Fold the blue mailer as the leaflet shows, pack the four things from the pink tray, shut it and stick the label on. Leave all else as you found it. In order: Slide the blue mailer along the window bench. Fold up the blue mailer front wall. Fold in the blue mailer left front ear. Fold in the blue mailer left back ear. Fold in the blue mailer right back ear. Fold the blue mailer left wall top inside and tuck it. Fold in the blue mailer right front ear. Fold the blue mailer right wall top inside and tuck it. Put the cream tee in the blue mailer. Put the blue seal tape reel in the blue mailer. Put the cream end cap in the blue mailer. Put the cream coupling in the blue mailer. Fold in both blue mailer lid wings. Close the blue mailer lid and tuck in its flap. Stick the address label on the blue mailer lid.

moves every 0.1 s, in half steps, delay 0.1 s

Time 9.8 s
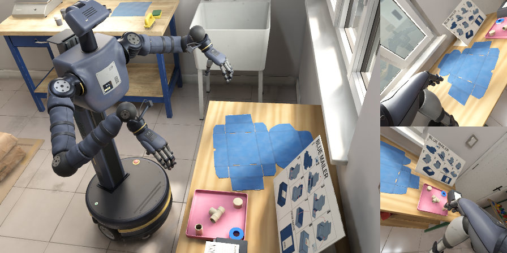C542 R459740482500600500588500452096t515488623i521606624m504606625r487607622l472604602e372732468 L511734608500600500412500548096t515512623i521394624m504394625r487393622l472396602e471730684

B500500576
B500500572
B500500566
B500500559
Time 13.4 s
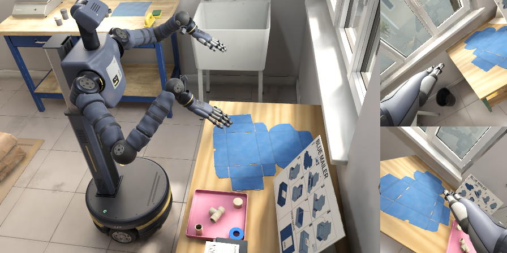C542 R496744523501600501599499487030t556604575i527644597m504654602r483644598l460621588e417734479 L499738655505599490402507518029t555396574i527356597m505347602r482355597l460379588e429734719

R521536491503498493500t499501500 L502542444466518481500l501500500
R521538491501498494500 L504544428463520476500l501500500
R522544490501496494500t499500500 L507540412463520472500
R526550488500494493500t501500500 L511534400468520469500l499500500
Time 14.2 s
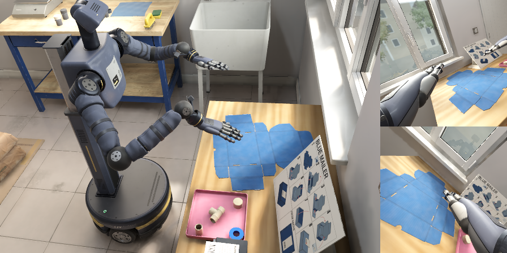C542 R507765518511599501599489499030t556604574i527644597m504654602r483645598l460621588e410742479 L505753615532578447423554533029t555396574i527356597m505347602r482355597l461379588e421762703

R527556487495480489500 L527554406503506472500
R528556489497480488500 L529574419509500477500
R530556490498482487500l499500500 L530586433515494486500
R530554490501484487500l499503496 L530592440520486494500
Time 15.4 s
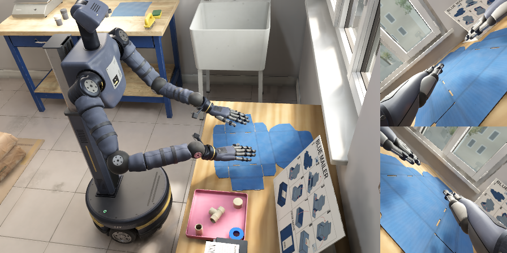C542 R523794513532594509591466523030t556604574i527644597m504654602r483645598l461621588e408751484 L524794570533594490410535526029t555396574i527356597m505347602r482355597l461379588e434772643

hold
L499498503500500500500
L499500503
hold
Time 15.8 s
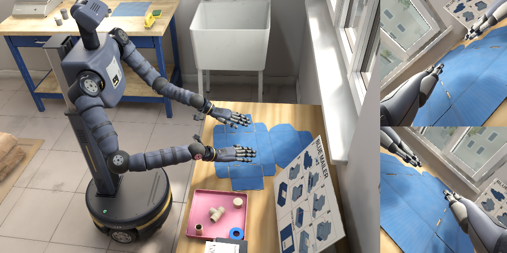C542 R523794513533594508591466523030t556604574i527644597m504654602r483645598l461621588e408752484 L524794570533594490409534525029t555396574i527356597m505347602r482355597l461379588e435771643

R500506500 L500506500
R498514501 L500514500
R499530503 L498530501
R498548501 L498546501
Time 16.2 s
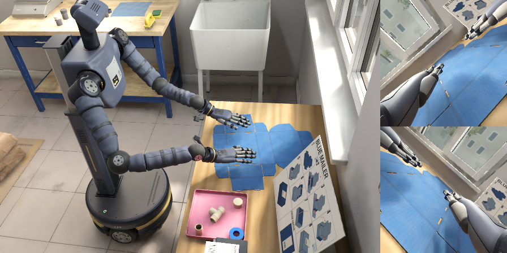C542 R523798513533594508591466523030t556604574i527644597m504654602r483645598l461621588e408753485 L524798570533594490409534525029t555396574i527356597m505347602r482355597l461379588e434772642

R498554501500498500500 L498552501
R500548500 L498550501
R500540500 L500540500
R498532501 L500532500e502500503
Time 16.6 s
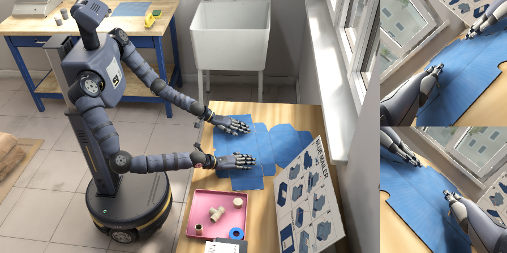C542 R523809513533594509591466524030t556604574i527644597m504654602r483645598l461621588e409755488 L523808570533594491409534525029t555396574i527356597m505347602r482355597l461379588e432773642

R497524502 L496526505e506498513
R490520511500502500500 L492520513i500501501m499500500r500500501e503502522
R479518523i500501499 L484520523501502502500i500501501m499502502l499498497e495508532
R468516535499502503500i501500499r500499501l499502497 L474516536l499498497e485516543
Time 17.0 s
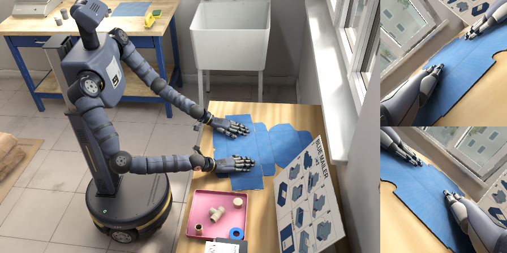C542 R521812515535593508591464522032t556604574i526645595m503656599r482646596l460622587e407758489 L522811572535593490411536527032t555396574i527355595m505344599r482353595l461378587e432774646

R461512542m502497503 L469514544501502504500m499504504r500503503
R458510546499504506500i501498502m502496504l500501497 L467514548i500503503m499504505l498499497
R458512546499504506500i501498502m502496505r501497503l500502497 L467514548502502506500l498499497
R458512546i502499501 L468514547502502506500i499503503m499504505r499503503l498499497
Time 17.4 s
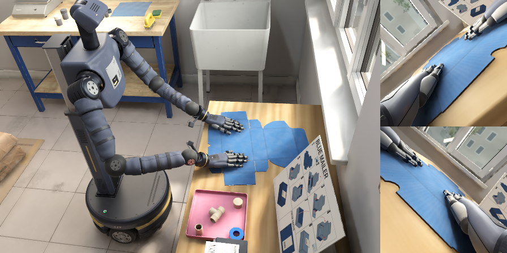C542 R513812524536593507591464520031t556604574i526645596m504655599r482646596l460622587e399766493 L515811580535593489412537529031t555396574i527355594m505344599r483354595l460378586e427777657

R458512546499502506500i502498502r501497503l500502496 L467514545500502507500i499503504m499505506l499499496
R457512544499504506500i502499500m502495505l500502496 L467514545500502507500m499506506r499503504e469510544
R457512544i502498501r501497503 L467512548502502506500i499504504m499506507l500500498e469508544
R457512544499502506500i503499500m502495505r501497504l499502497 L467512548502502506500i499505505m499507508r500504505l501501501
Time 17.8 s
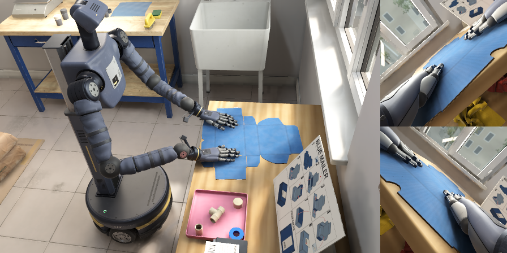C542 R505811533536593507591463517030t556604574i526644597m504654600r482645597l461622586e391772498 L509811589535593488412537531031t555396574i527355595m504345599r482354596l459377583e421779667

R460512545499502506500i503498500r501497504l499502498 L468514547502502506500
R460514545497502507500i503500498m501495506 L467514545502504506500i499504505m499507507l501501503
R460512545498502508500i502501496r501497503 L466514546i499504505m499507507l500501502
R458512546500504507500i501500498l500501499e473516525 L467514548501502509500m500507507l500500501
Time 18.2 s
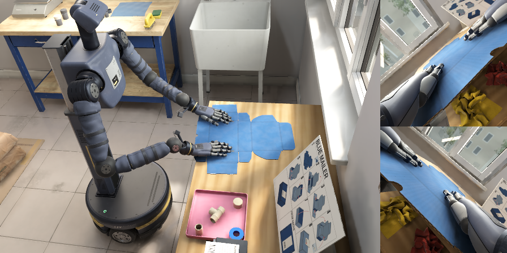C542 R497812542536593506592463515031t556604574i528644594m504655600r481646596l460624584e383777504 L502811598535593487414538534030t555396574i527356596m504346601r483354597l460378586e415779677

R458512546i500498501e473516525 L467516548501502509500m500507508r499504504l500499499
R457510544499502506500i498499503m503493508r502496505 L468516547503502508500
R459510543499502506500i498499503 L467516545503502508500
R460510545499502506500 L466516546503502508500
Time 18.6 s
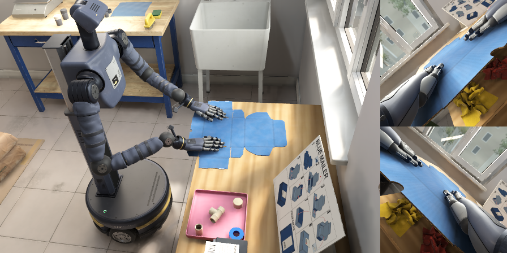C542 R488812551537593505592463512031t556604574i527644595m504655600r482645597l460624584e376781511 L496811607535593486415537536030t555396574i527356596m504346601r482355597l460377585e410777688

R460512545498502508500i499499502m503493508r502496505 L466516546503502508500i499505505
R459512543498504508500i499501500m503493508 L466516546503502508500m500508508
R465512537i499500501r502496505 L470516541
R474512529i499498503m502493508 L476516532501500509500i499505505
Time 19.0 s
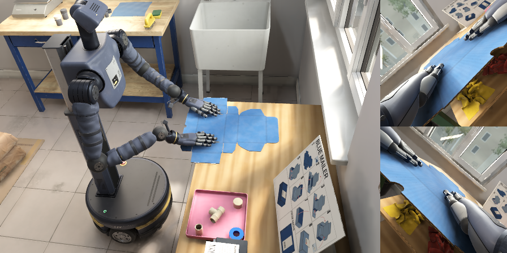C542 R480812560537593504593463510031t556604574i527645595m505655600r482646597l460624584e369784519 L489811616535593485416538538029t555396574i527357597m504346602r482355597l460377585e403774697

R483512518i500499501m502493507 L484516520i499505506
Rr502495505 Lm500508508
Rm502493507r502495505 L497516507r500503504
Ri500498502m502491509 Li500504505
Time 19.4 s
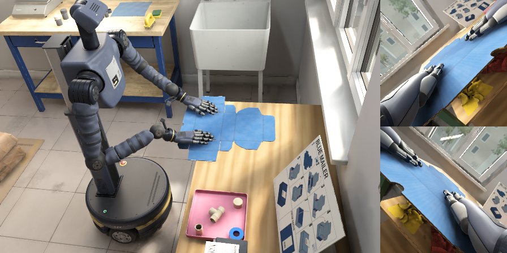C542 R479812562537593503593463509031t556604574i526645595m504654601r482645597l460624584e368785520 L488811618534593484416538538029t555396574i527357597m504347602r482355598l460377585e402772699

R497512502i500497503r502496504
R497506502 L496512505i499504504r500503502
R497498502m502491509 L496502505r500502502
R498482501499498506500i500498502 L496484505m500507508r500503503
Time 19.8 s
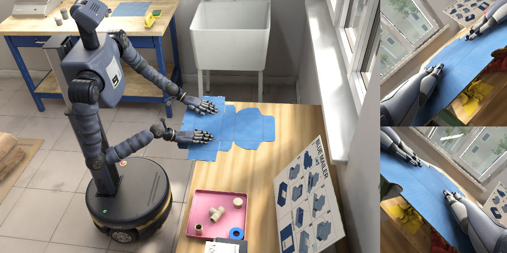C542 R478811562536593504593464510029t556604574i527643597m505652603r483643599l460624584e368785520 L487810618534593485415537538028t555396574i527358598m505348603r482356598l460377585e402772700

R503460501499494506500i500499501m502492508 L495460503503500505500m500507508
R509444499498486508500i500501499m501494506r499501499 L488436500500504500500i500501500m500505505r500499499e519474526
R515434497497474509500m499504497r498503497 L477418498497510495500i501497497m500497497r500497497
R519434497497466509500m498508493 L469414496495514492500i501496496m500494493
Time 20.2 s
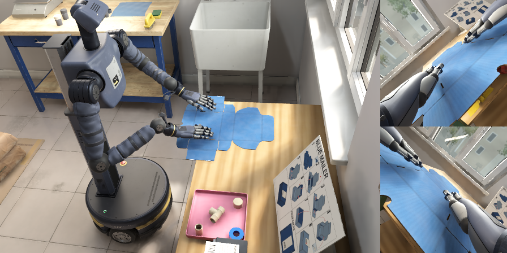C542 R480800562531595505593469520026t556604574i527643598m506646610r483643599l460624584e377782512 L484798618534593483417538541024t555396574i526360600m505354609r482356599l460377585e405767705

R523436499498460511500i500501499m498507492r499502498 L467412497495514489500m500493493
R525436498496460512500 L473430499495510492500
R525436498496460512500 L484464498498506497500
R519450500498468511500m500501499 L494488499
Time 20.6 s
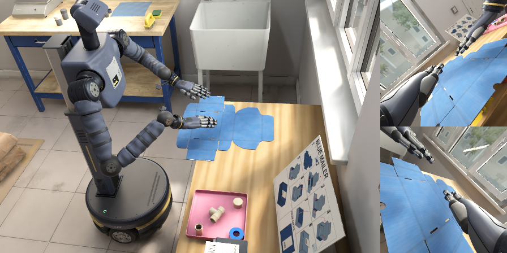C542 R484786562520597510585477548029t556604574i527643597m504653602r482645597l460624584e395771499 L479783618538590478423544546029t555396574i527357597m505346602r482355598l460377585e405762711

R509476499
hold
R499500498502500499500
hold
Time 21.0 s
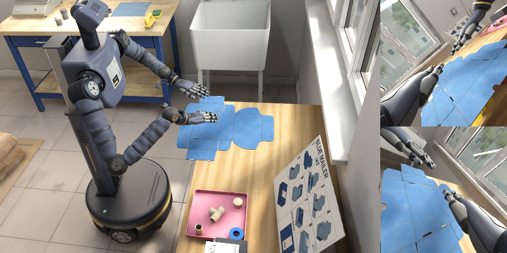C542 R485783562517598511582479554030t556604574i527643597m504653602r482645597l460624584e399769497 L479783618538590478423544546029t555396574i527357597m505346602r482355598l460377585e405762711

hold
Rt503498501i500498502
Rt518481511i498491510m500494506r501498502
Rt521452530i497482517m500483515r502490510l502497504
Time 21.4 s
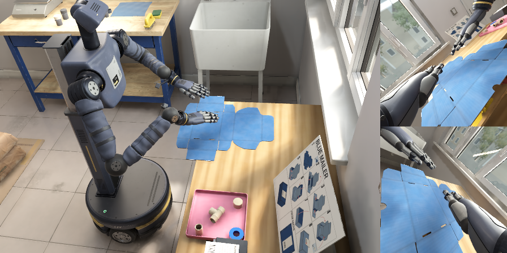C542 R486783562517598511582479553032t562599578i526640600m504652603r482645598l460624584e399769497 L479783618537590478423544546029t555396574i527357597m505346602r482355598l460377585e405762711

Rt499425543i496474521m500467520r503481516l505492509
Rt456411539i496474517m500468515r504472518l509485515
Rt445430520m500475508r503480512l510484514
Ri499489505m500485503r502484507
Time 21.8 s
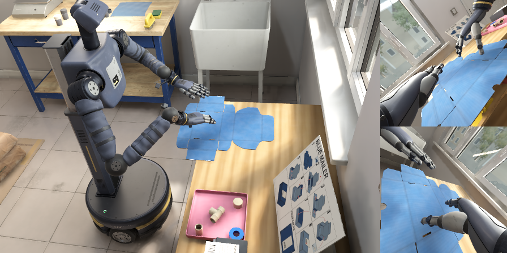C542 R486783562517598511582479553093t537505626i521610622m504615624r487617618l469610598e399769497 L479783618537590478423544546029t555396574i527357597m505346602r482355598l460377585e405762711

Rt483482497r501490504
Rt490493498l501499501
Lt503502501i500501501
Rr500499500 Lt518519511i498509510m500505504r500502502
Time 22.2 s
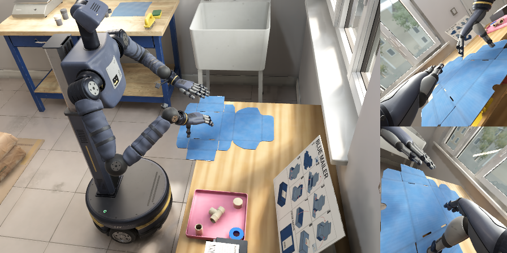C542 R486783562517598511582479553096t517488623i521606624m504607626r488607622l472605602e399769497 L479783618537590478423544546029t556396574i527357597m505346602r482355598l460377585e405762711

Lt522547530i496518517m499521516r502511510l502503504
Lt500574543i495527521m499537521r503521517l505508509
Lt457589539i496526516m499531514r504527518l509514514
Lt444571521i498519510m500522507r503519511l509515513
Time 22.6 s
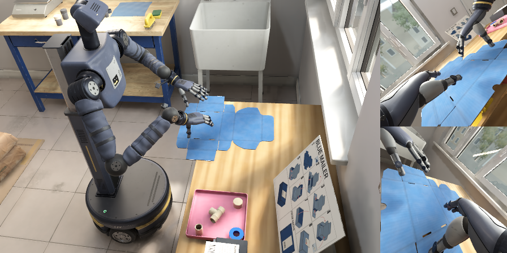C542 R486783562517598511582479553096t515488623i521605624m504607626r488607622l472605602e399769497 L479783618537590478423544546072t561470620i522385620m504381623r485376615l466385594e405762711

Lt459539504i499509504m500513502r502515507l506510508
Lt483518497i500502501r501510503
Lt490507497
R503500505498494501500t500503501i500499501m500499500r500498500l500498501 L492498495497502495500t493501499i500503501m500503500r500506501l501502501
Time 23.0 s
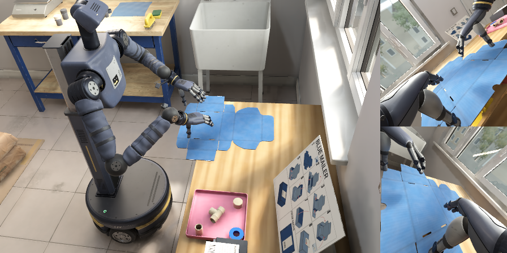C542 R486783562517598511582479553096t515488623i521605624m504607626r488607622l472605602e399769497 L479783618537590478423544546096t520511623i521394624m504394625r487393621l471395602e405762711

R510502512497484502500t500508502i500496501m500497500 L475496488490506485500
R515504519495478503500t500501501i500497501m500499500r500496500l500497502 L463494479484508479500t499497501i500504501m500505500r500505500l500503502
R516504521495476503500t500510502i500493502m500495500 L459494477484508479500l500503502
R516502521495476503500t499502500i500497500m500497500r500497500l500499500 L461494477486508478500t500496501i500504500m500501500r500504500
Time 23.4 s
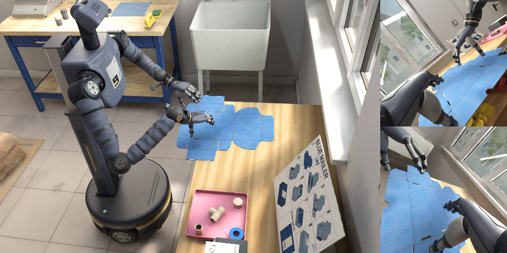C542 R488784566514599510574483565095t515492624i521601626m504604625r488603622l472602604e405766498 L472782614547582467432557545095t515509624i521399625m504398625r487398622l472398604e394765711

R518502520495476503500m500496500r500497500l500498501 L461494477485508477500t500491502i500503501m500500501l501503502
R518504520495476503500t500500499i500499499m500495500r500495500 L463496479484508479500t500495500i500503500m500504500r500503500
R518504520495476503500t500501500i500498500l500501500 L468500480486506483500t500497500i500504500r500504500l500503501
R516504521495476503500i500496500m500495500r500495500l501495502 L474504481489506483500t500498499i500503499m500504499r500505500
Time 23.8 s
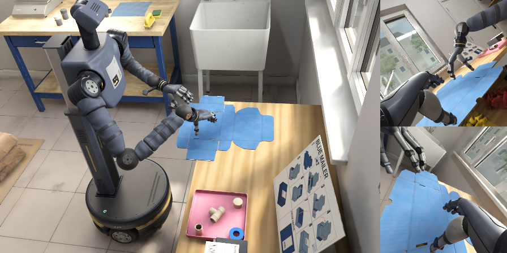C542 R492785570509599509561488579086t515497625i521597625m504598625r488598622l472600604e414763501 L465780609557570456444572541084t515502625i521404626m504402625r487402622l472402606e377769705

R518504520495476503500t500502499l500498501 L479510483491504487500t500497500i500503500m500505500r500504500l500500501
R518504520495476503500t500503500i500496500m500495500r500496500l500494503 L483514485493504490500t500496500i500504500m500506500r500505500l500505502
R518502520495476503500t500504500i500497500r500497500l500496502 L490520488496502493500t500496500i500505500m500506500
R516502521495476503500t500504500i500495500m500495500r500495500l500497501 L495524489498502497500t500495500m500505500r500505500l500505502
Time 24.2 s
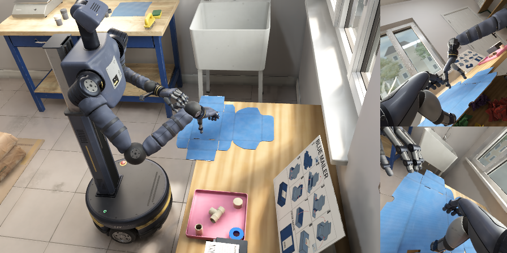C542 R496785574505600506545492589079t515499625i521592625m505592625r488593622l472595607e422759505 L461783605561562451451578539074t515498624i521409626m504408625r488408622l473409609e365773696

R516504521495476503500t500504500i500497500l501497501 L501528490i500504500m500504500l500501500
R516504521495476503500t500503500i500496500m499496500r500496500l500496501 L503530491t500491500i500504500r500505500l500502500
R516504521495476503500t500504500i500497500 L503530491t500498500i500503500m500503500r500503500
R516502518495476503500i500495500m500495500r500496500l499498500 L502528492t500496500i500505500m500505500r500505500l499501499
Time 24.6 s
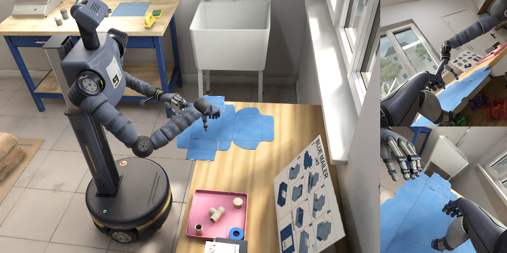C542 R499786579502600503528497596069t515504625i521588625m504588625r488588622l473587610e430755512 L462789603561562451452579539063t515491625i521413625m504412625r488414622l474416610e362775690

R516502518494476502500t500504500 L502530492t500498500i500505500m500505500l499499499
R513502516497482502500t500504500 L503524493t500497500i500501500m500501500l499499498
R505502508498492501500t500502500i500498500 Lt500488499i500505500m500502500l499498498
Rt500508500i500495500m500498500 Lt500497500i500502500m500501500
